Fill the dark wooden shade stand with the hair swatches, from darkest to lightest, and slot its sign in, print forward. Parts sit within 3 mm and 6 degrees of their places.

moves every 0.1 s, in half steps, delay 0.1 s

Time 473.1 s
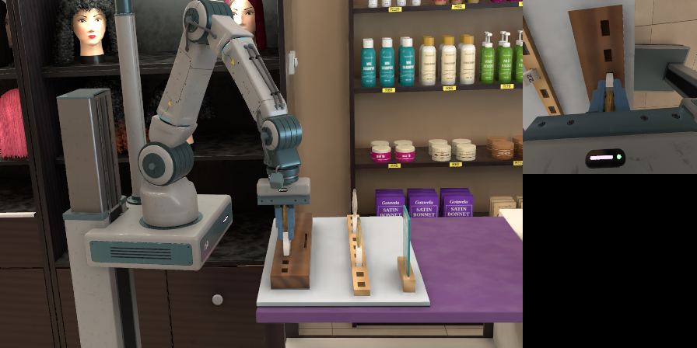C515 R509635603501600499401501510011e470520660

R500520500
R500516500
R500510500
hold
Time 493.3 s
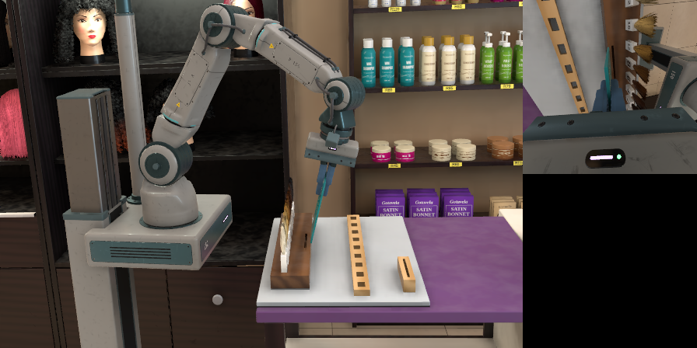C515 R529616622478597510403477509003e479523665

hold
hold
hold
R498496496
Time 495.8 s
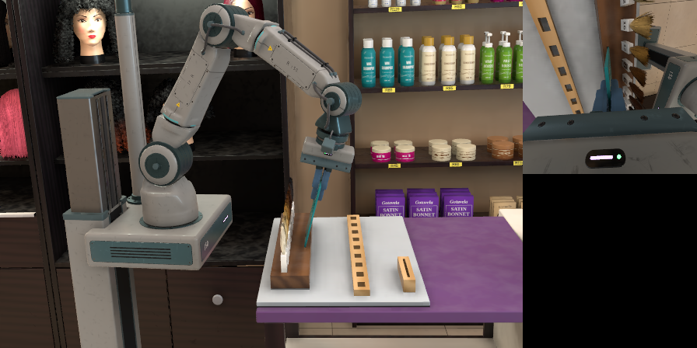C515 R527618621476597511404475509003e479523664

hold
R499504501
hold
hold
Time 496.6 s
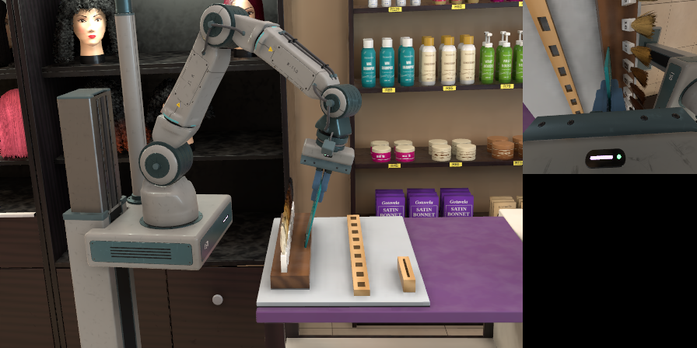C515 R527619622478597510403477509003e478522665

R473500502494500472500
R480504503491500480500
R489506506490500488500
R496512507489500495500
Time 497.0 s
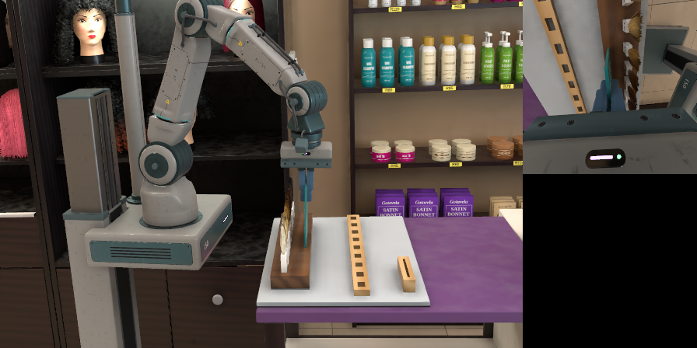C515 R521619622499600506400498510003e464516668

R503516508489500500500
R503516506
R501514501497500500500
hold
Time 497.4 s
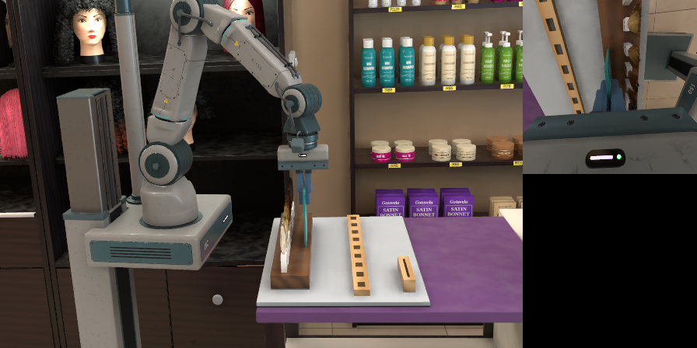C515 R521621624500600500400500510003e462515669

hold
hold
R501502499500500500537
hold
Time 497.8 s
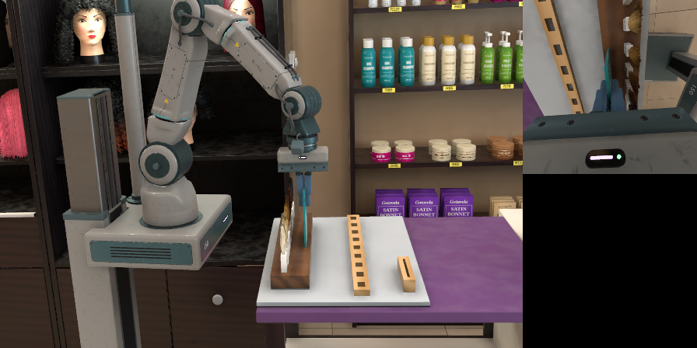C515 R521622624501600499400501510003e462515669

hold
hold
R499496501
R500480500
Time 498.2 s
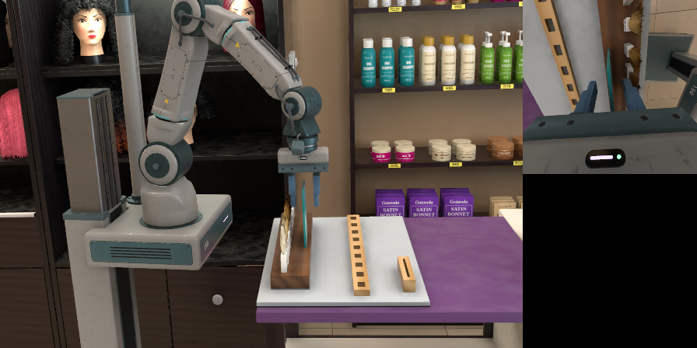C515 R521622624501600499400501510040e462515669

R500458500
R497434500
R490420499
R472420495
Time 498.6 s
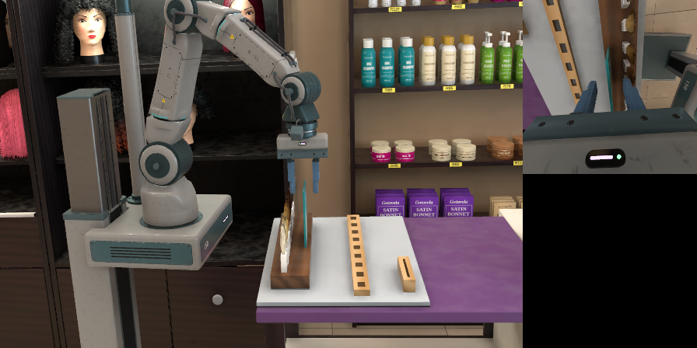C515 R521612624501600499400501510040e458514671

R453428491
R437448488
R433468489
R443486490
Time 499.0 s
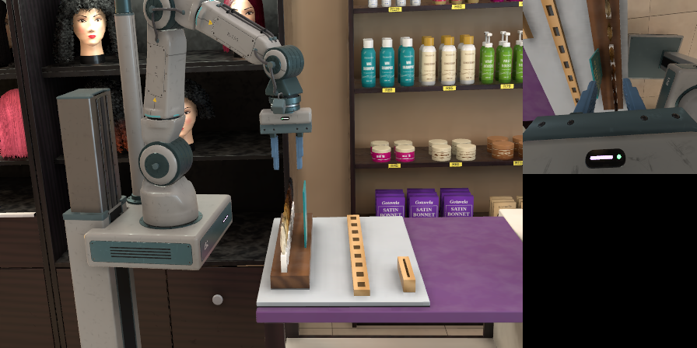C515 R510599622501600499400501510040e446511673

R460494493
R479500496
R493500499
hold
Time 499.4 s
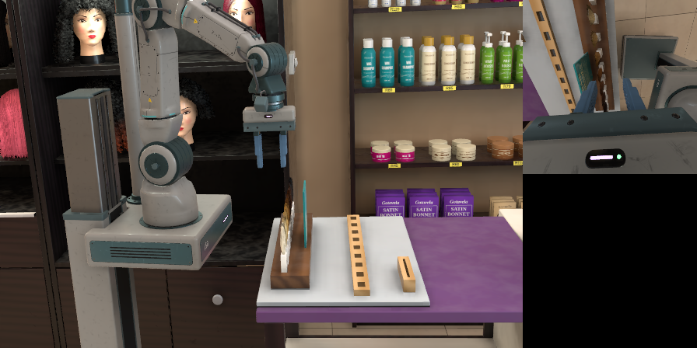C515 R503598621501600499400501510040e439511675

hold
hold
hold
hold
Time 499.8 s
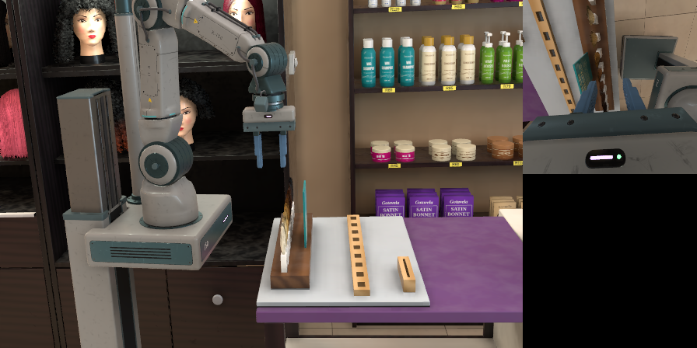C515 R503598621501600499400501510040e439511675

hold
hold
hold
hold
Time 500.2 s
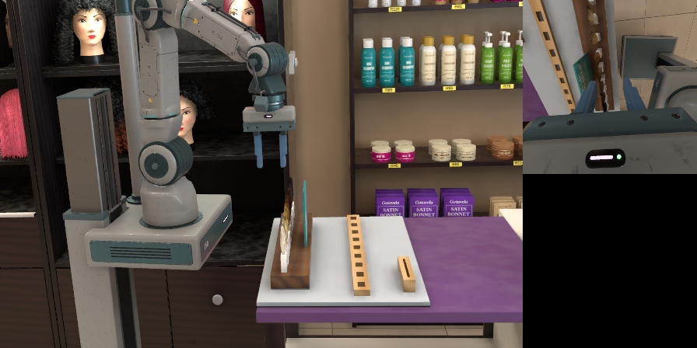C515 R503598621501600499400501510040e439511675

done
